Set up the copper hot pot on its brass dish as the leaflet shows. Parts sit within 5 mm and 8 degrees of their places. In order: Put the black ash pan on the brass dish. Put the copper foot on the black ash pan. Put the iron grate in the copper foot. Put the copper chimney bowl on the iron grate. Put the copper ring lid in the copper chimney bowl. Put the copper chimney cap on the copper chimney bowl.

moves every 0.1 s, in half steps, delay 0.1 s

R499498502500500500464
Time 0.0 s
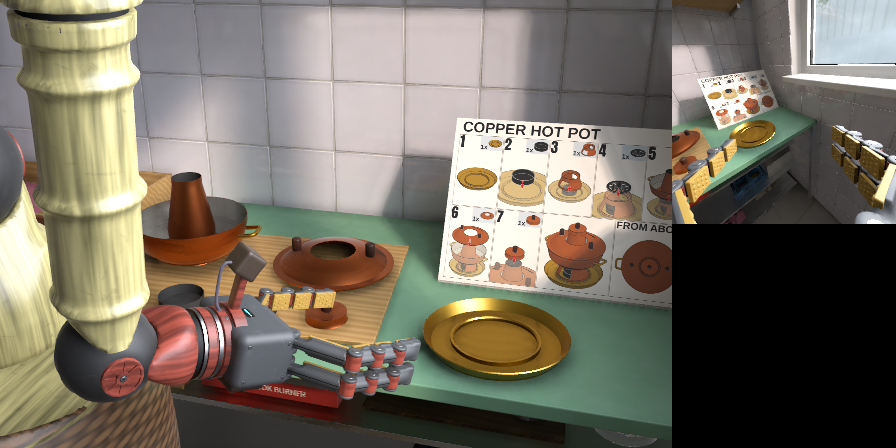C523 R506602422580525554555503417132e450481384

R498486503
R495468504500498500500
R489444514498492503500
R480430527495486506500
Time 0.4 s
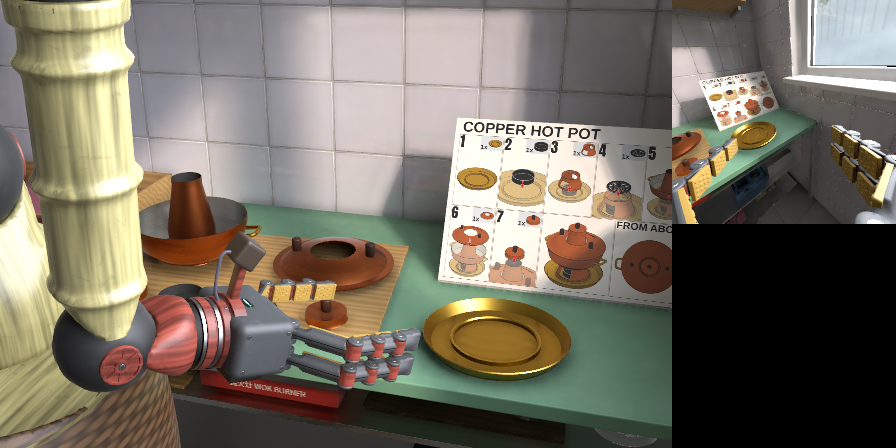C523 R505597423579526555557504418124e446475388

R468434546491478508500
R458452559490472510500e430438573
R456472565489466512500e438458569
R455488566486464512500
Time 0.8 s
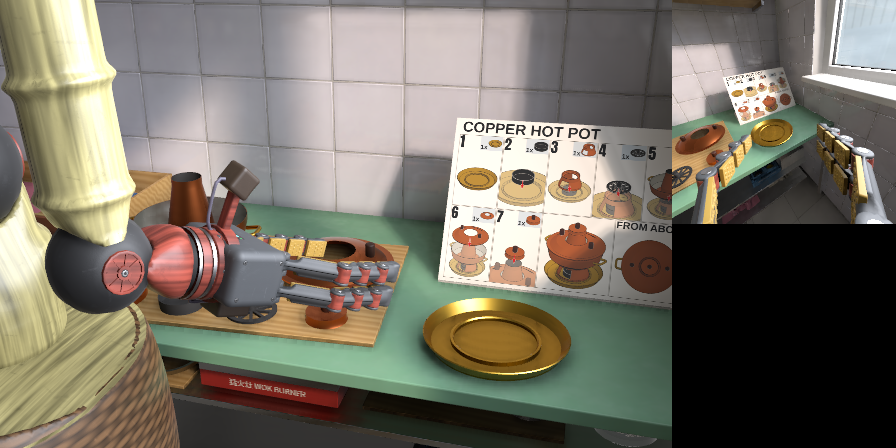C523 R498587434566535566570503428096e432462403

R453498565486464512500
R453504565486466509500
R453510562486466509500
R453514562484464508500
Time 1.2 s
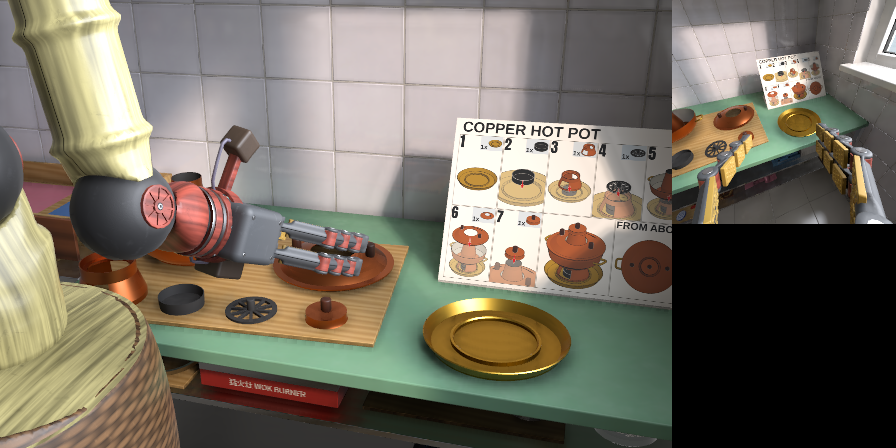C523 R487588448544549575586501449096e426458411

R454516561484464508500
R454520561484464508500
R454522561482466507500
R454524561482466504500
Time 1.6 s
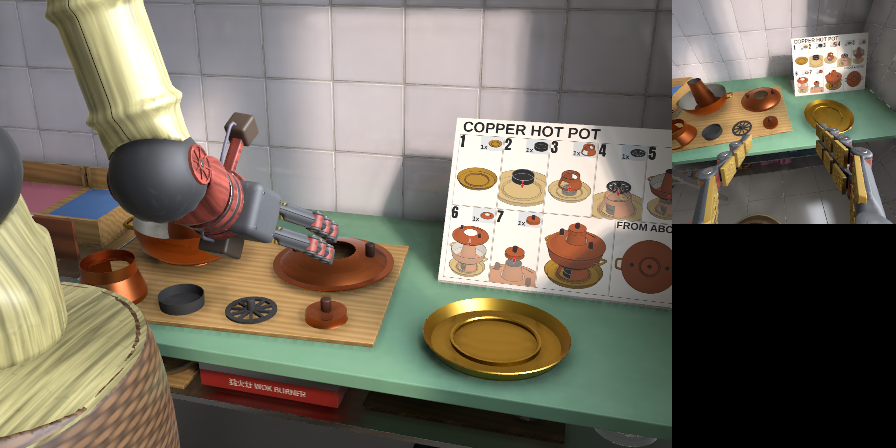C523 R479593461523560577596501470096e425456417

R454524561482466504500
R455524559482464504500
R457526557483464502500
R455528556483466500500
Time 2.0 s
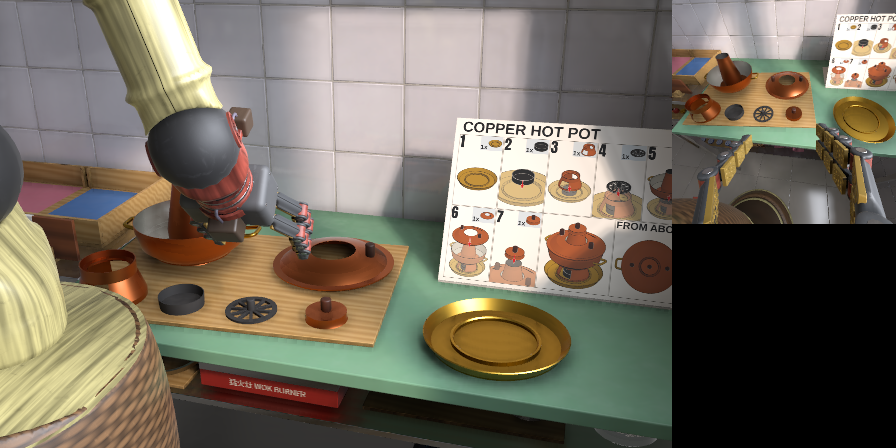C523 R471598471506569573600501491096e426456422

R453530559483466500500
R449532564483466500500
R446536572486470499500
R441540578490478497500
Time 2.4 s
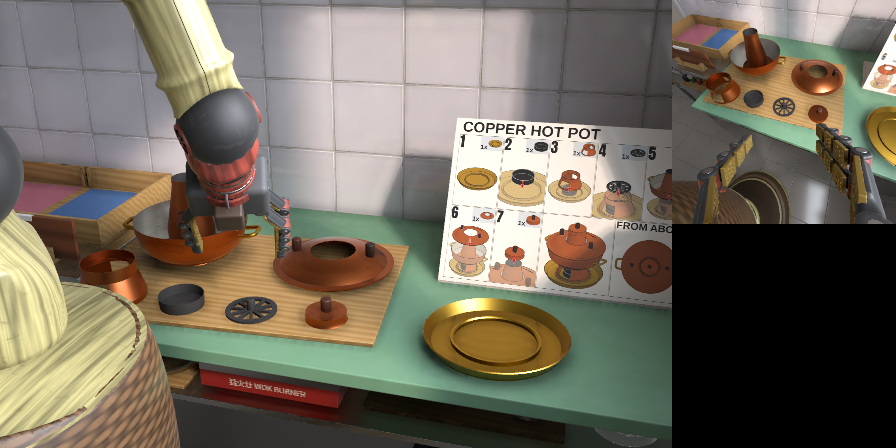C523 R461605484491577563599500514096e429456429

R439542581494488498500
R437544583
R437544583
R437546583
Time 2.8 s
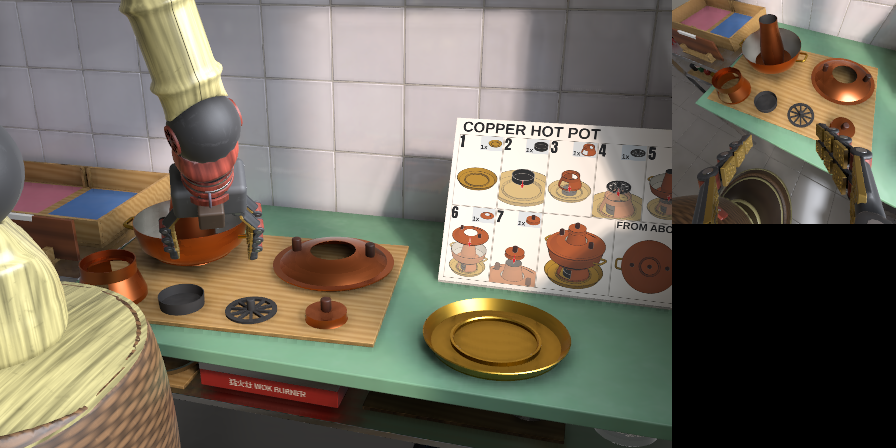C523 R449615501488579560598500519096e430462440

R440546583
R441548581
R443548579
R445550573
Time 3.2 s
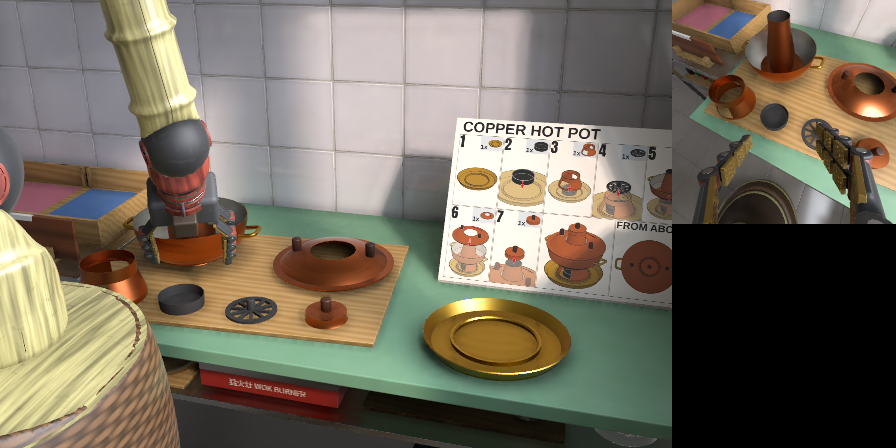C523 R438625518488579560598500519096e428471452

R454546561
R466538545
R480528527
R489522514
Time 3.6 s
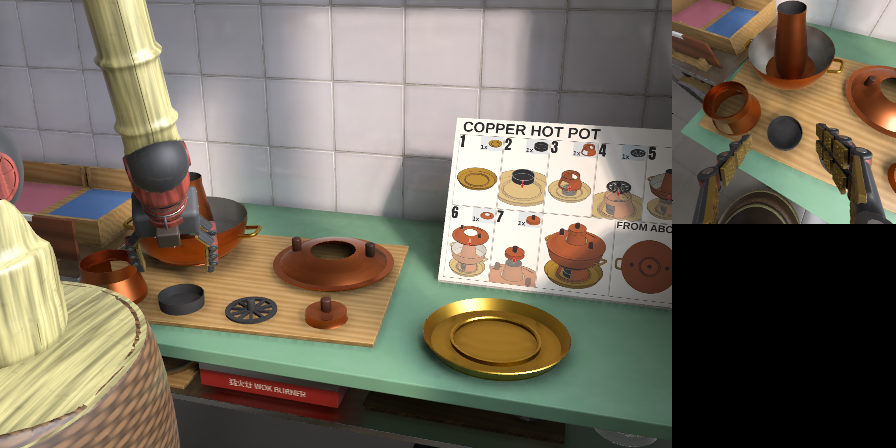C523 R430633529488579560598500519096e425479461

R496512505
R500504500
hold
R500498497500500500500
hold
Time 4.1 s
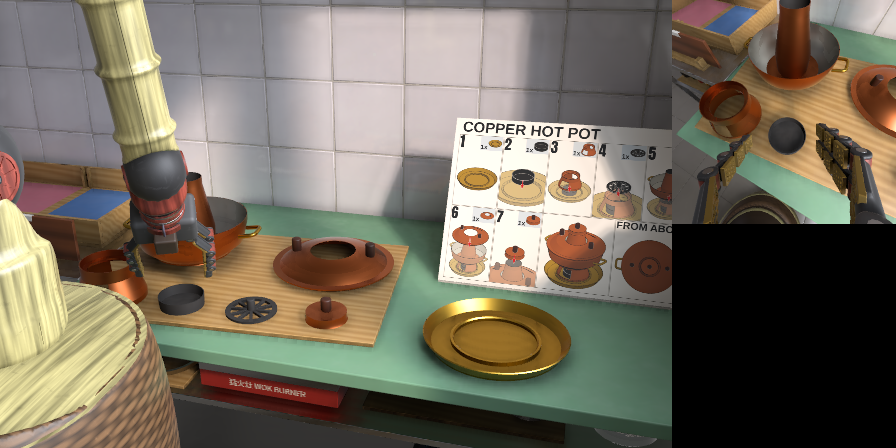C523 R429635530488579561598500519096e425481462

R500502500
R503514510
R504528518
R503542522
R500548523
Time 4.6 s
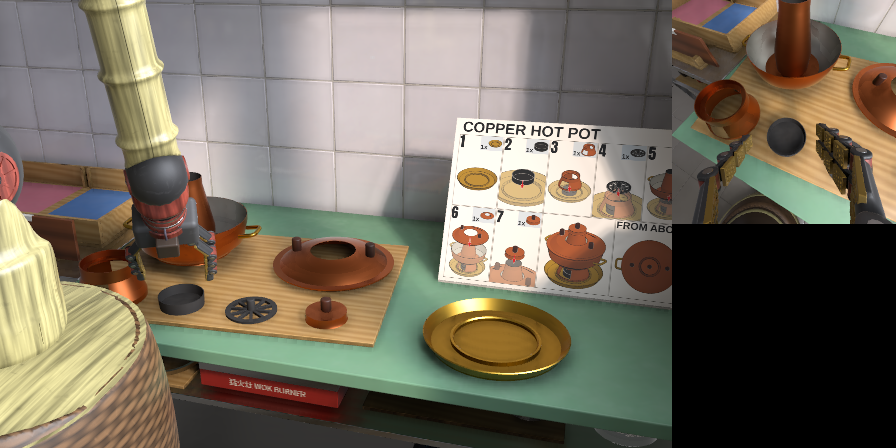C523 R430639532488579560598500519096e427486467

R500542517
R499532512500500500474
R499520504
R500512503
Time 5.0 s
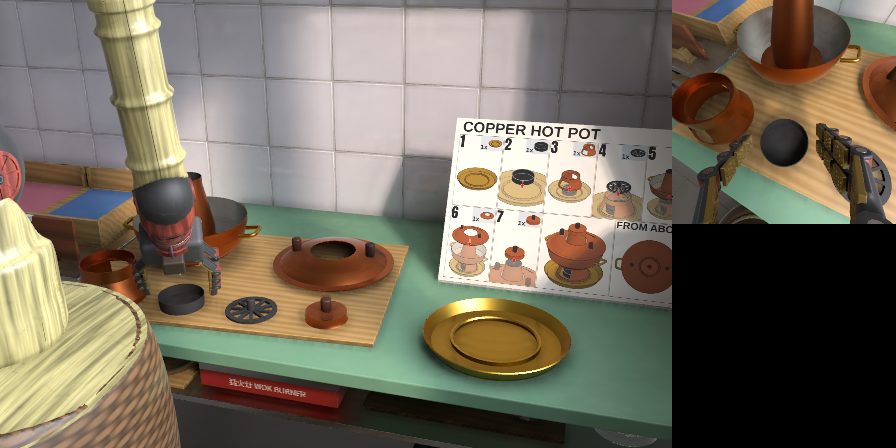C523 R430648536488579560598501519096e429493473

R499504502
hold
R500498497
hold
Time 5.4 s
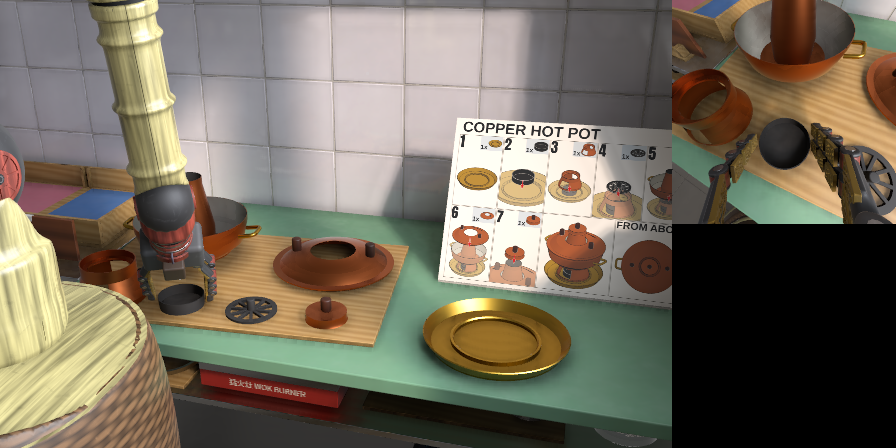C523 R429649537488579560598500519079e429494473

hold
hold
hold
hold
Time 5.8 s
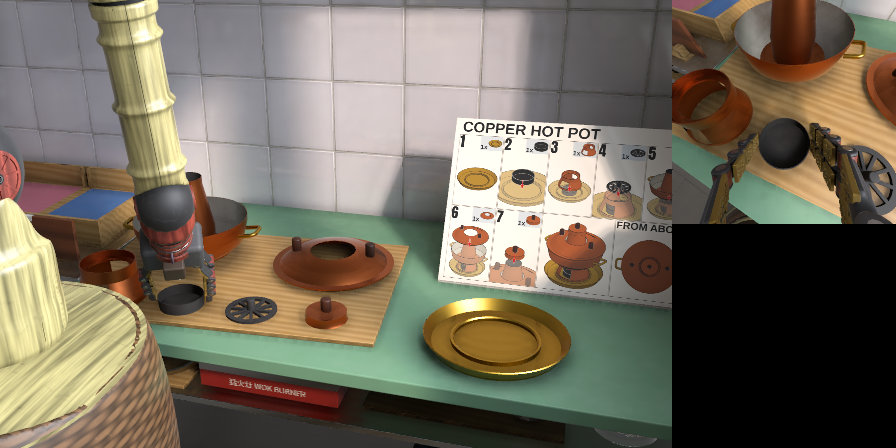C523 R430649537488579560598500519078e429494473

R502496497
R502494497
hold
hold
hold
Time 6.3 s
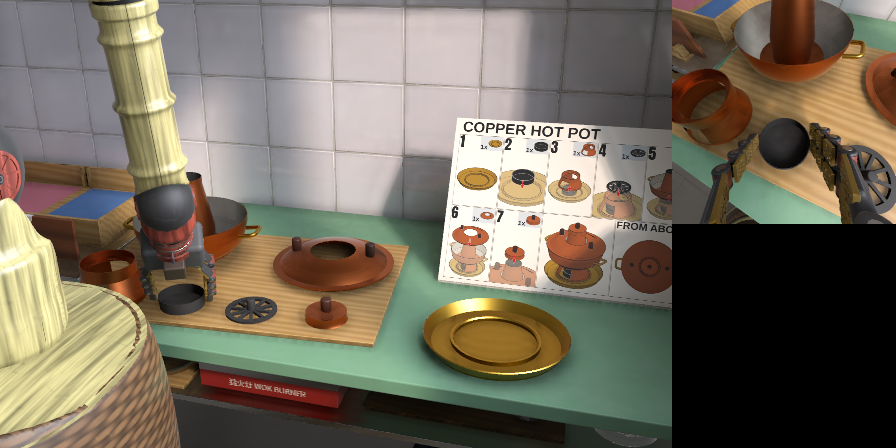C523 R430649537488579560598500519078e429493473

R501480498
R508464496
R531452488501502498500
R559454482500504500500
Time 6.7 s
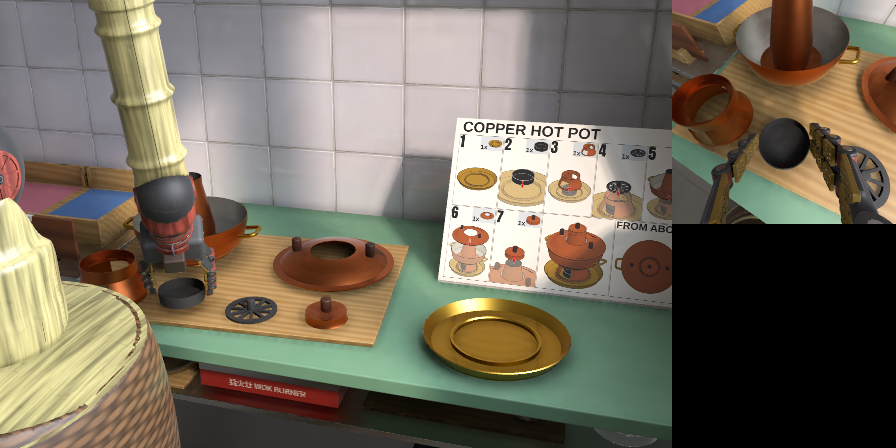C523 R432644536489579560598500519078e429489470

R588460476500508500500
R606468472500512500500
R616476470500518500500
R617480465500522500500
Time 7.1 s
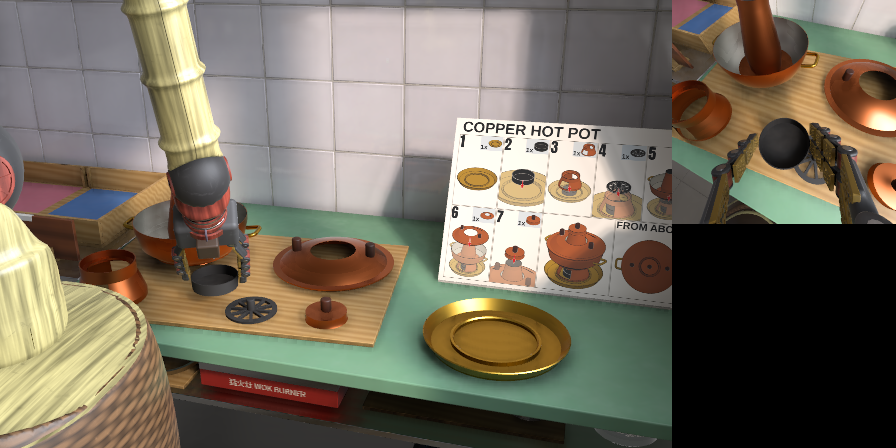C523 R451637531493579561599501511078e438484464

R617482468500526500500
R615484467498526499500
R617486468500526497500
R617486468500526497500
